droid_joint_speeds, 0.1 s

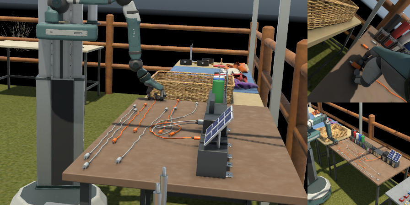R joints -86 76 98 -32 14, 79 530 -4, -14 3 -99, 26 96 0, 9, tips 18 29 106, 18 64 108, 7 43 74. Torso joints 840. Base. Camera 2459 207 498, -97 13 -21, 12 99 4

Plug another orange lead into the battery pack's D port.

[0.00, 0.00, 0.00, 0.00, 0.00, 0.97, 0.000, 0.000, 0.000, -0.008, -0.010, 0.000, 0.000, 0.000, 0.000, 0.000, 0.000, 0.000, 0.00]
